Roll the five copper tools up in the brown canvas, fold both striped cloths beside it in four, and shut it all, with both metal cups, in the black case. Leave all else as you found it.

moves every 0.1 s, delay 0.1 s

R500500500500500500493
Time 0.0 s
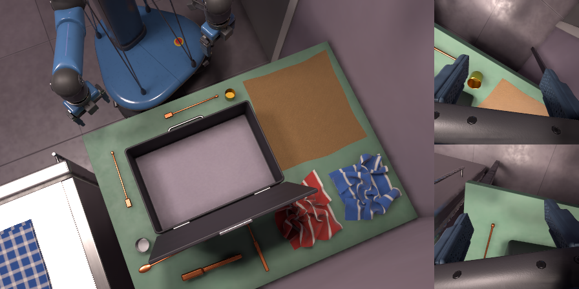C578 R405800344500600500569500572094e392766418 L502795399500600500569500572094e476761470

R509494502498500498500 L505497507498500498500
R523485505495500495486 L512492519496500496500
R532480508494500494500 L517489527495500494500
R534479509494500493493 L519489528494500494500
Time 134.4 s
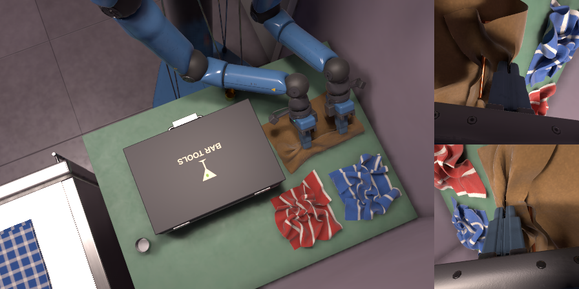C578 R575824320526574438472567569002e482787375 L605824332525575439529434431002e541795429

hold
R500500500500500500505
L500499500500500500506
R500500500500500500520 L500499500500500500520
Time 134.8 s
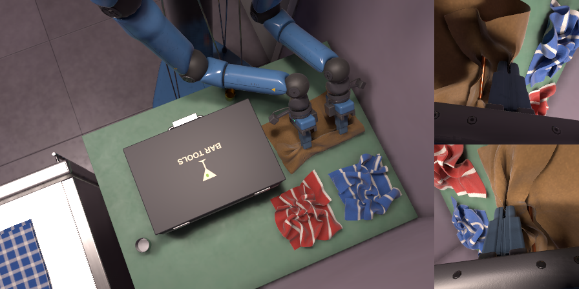C578 R575824320526574438472567569002e482787375 L605824332525575439529434431002e541795429

hold
hold
hold
R499498501501500500500 L499499501
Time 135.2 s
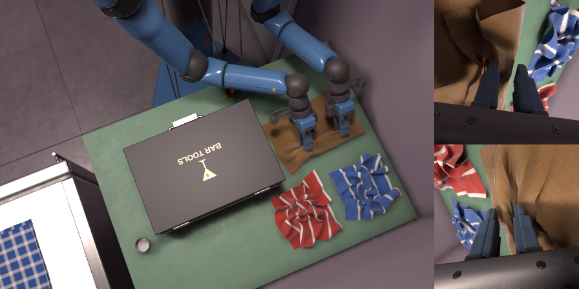C578 R575824320526574438472567569022e482787375 L605824332525575439529434431022e541795429

R497492507504500502500 L496492509502500501500
R494486512507500503500 L493485517505500502500
R494482515508500503500 L491482521506500502500
R493484516508500504505 L491483521506500502505
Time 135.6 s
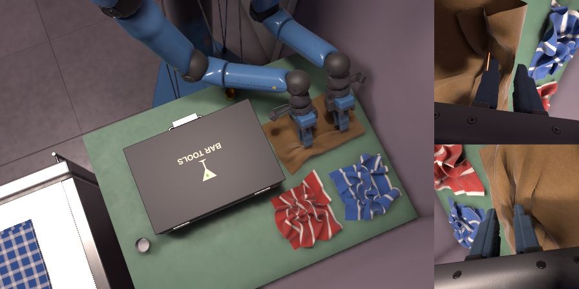C578 R573818324523580445469559574022e483787375 L603818339524579443530438427022e539795431

R492491518510500505500 L491490522508500503500
R490498521513500505510 L492498524510500504510
R490501522514500506500 L493502525511500505500
R490501523513500506505 L493502526511500505506
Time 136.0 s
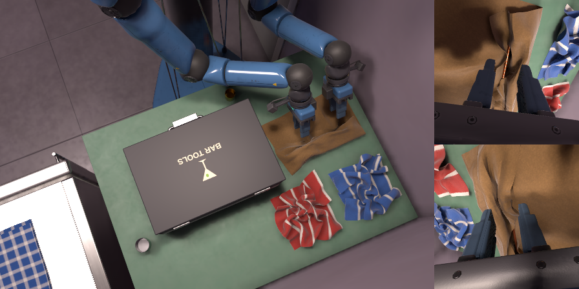C578 R569816333517590461465543583032e484786375 L599816349519587455533451420032e539795431

R490501523513501506500 L492501526511500505500
R489502523514501506505 L492502526511500505505
R489501523514500506500 L492501526511500504500
R490500521513500505500 L492501524510500504500
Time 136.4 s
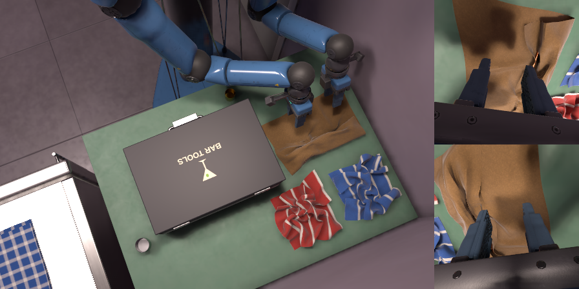C578 R564817344508598480463522590042e486785374 L596817361513594469536467413042e538795431

R494500513508500503500 L495501514506500503500
hold
hold
hold
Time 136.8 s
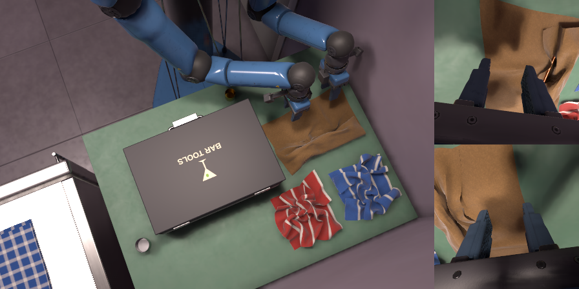C578 R562817347506599487462514591042e486785374 L594817364511596474537472411042e538795431

R500509500502500501500 L499508500504500501500
R499517501504500502500 L497516501507500503500
R498519501504500502500 L497519500508500504500
R499519501504500501497 L497519500508500503497
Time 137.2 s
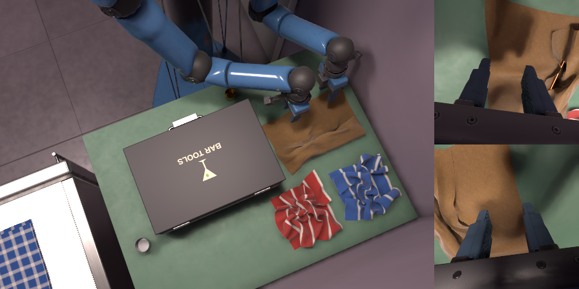C578 R562823347503600491462509592042e486785373 L594823365507598483538481409042e540795430

R499519501504500501497 L496519500509500503500
R498518501503500501497 L497518501508500503500
R499514501502500501500 L498514500505500502500
R499510500 L499510500503500501500
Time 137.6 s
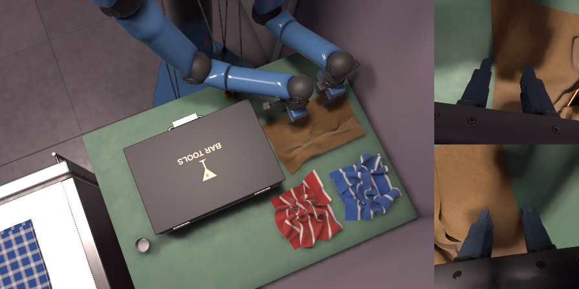C578 R562831348501600496462504592039e485785373 L592831365503600494538493408039e542795427

R500508500 L500508501
R500508501 L500507501501500501500
R500504501
L499503500
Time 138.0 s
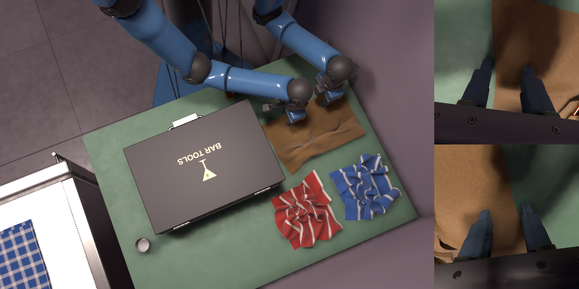C578 R562833348502600496462504592039e485785372 L592833365502600496538496408039e543795427

hold
hold
R500503499499500500497 L500503499500500500496
R501503498499500500492 L500503498500500500492
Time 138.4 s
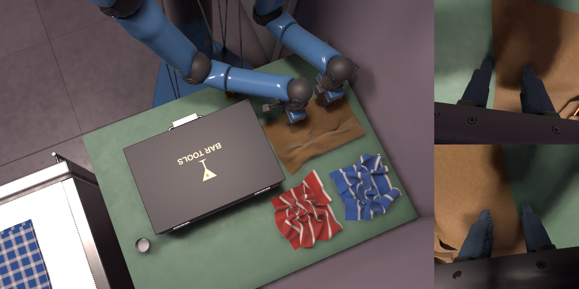C578 R562833348501600496462504592039e485785372 L592833365502600497538496408039e543795427

R501503498 L501503497
R502503497500500500487 L502502495498500500493
R502503496 L502502494
R503502494499500499494 L502502495499499500495
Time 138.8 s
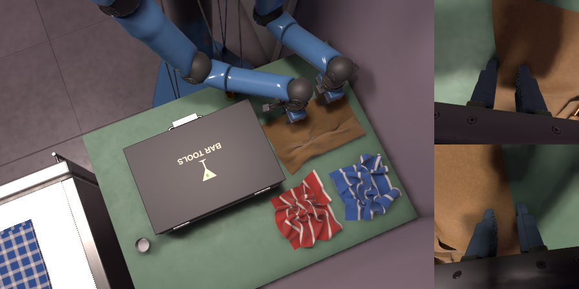C578 R562833348501600497461503592028e486785372 L592833365501600497538496408028e543796426

R502502494 L503502494
R502502494499501500494 L503502495499500499494
R502502494 L502502495
R502502495499500500496 L502502496500501500495
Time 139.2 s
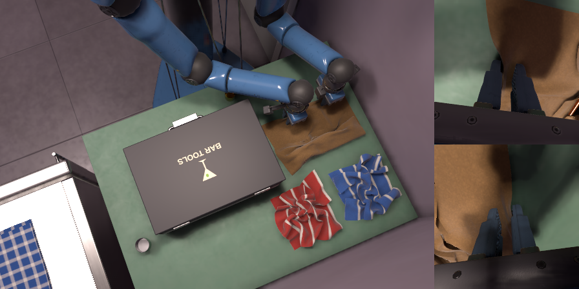C578 R562833346501600497462504592018e486784372 L593833363502600497539496408017e544796425

L502502496
R501502497500500500493 L501502497499500500494
R501502495500500500493 L501502496499500500494
R501502495500500500495 L502502495
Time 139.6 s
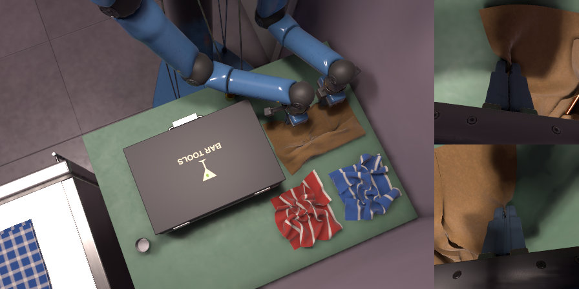C578 R563833344502600496462504592003e487784371 L594833361502600496538495408006e545796424

hold
hold
R500502499 L500502500500500500490
hold
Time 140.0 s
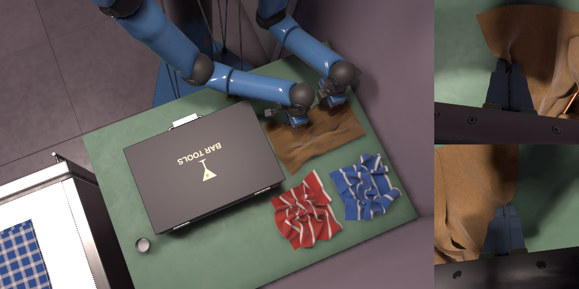C578 R563833344502600496462505592002e487784371 L594833360502600495538495408002e545796424

hold
hold
hold
L500502500501500500500
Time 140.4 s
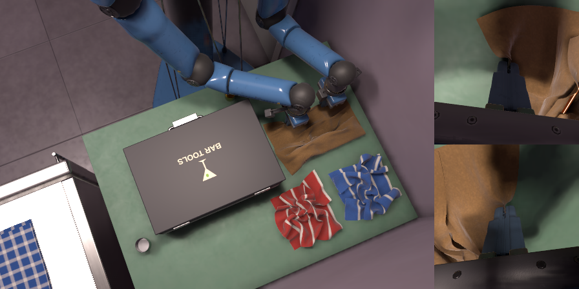C578 R563833344502600496462505592002e487784371 L594833360502600495538495408002e545796424

R499500502 L499500502
R497498506 L498498505
R495496509 L498496507
R495494511 L497494508
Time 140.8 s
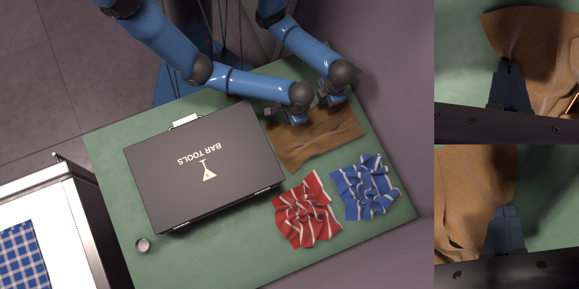C578 R562832346502600496462504592002e486785372 L593832362502600496538496408002e544796425

R494495513501500501500 L496495510
R493498516503500502500 L494498513
R492500518505500502500 L493499516499500500500
R492499518505500502500 L493499517
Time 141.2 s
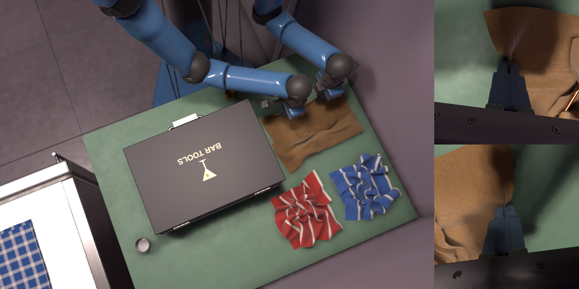C578 R559831353500600500462500592002e484786374 L591831368502600495538495408002e541795429

R492499518505500502500 L493500517499500499500
R491500519505500502500 L493500517
R491500519505500502500 L493500517499500500500
R492500518505500502500 L493500516499500500500
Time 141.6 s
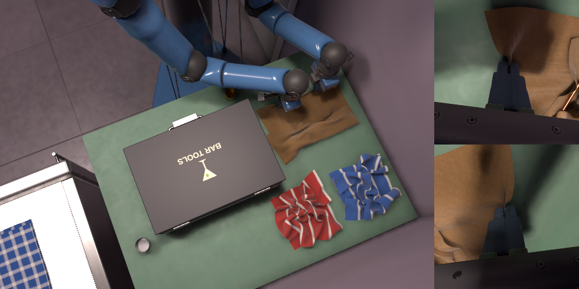C578 R556831361497600507462492592002e481787376 L588831375503600493538493408002e534794436

R492499518505500502500 L493500516
R491500519505500503500 L493500517499500499500
R493500515504500502500 L495499513
hold
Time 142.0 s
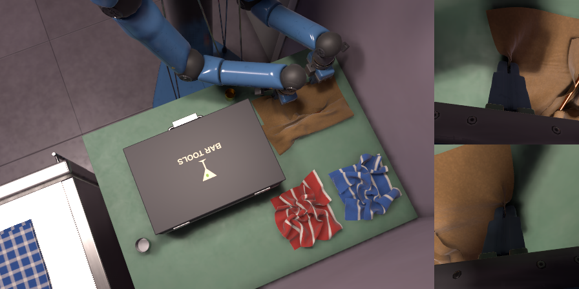C578 R552831368494599514462485591002e479788377 L585831382503600492538491408002e528792441

L500500501
hold
hold
hold
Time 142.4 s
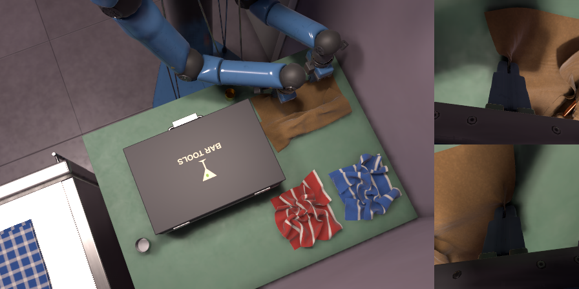C578 R552831368494599514462485591002e479788377 L585831382503600492538491408002e528792441

hold
hold
hold
hold
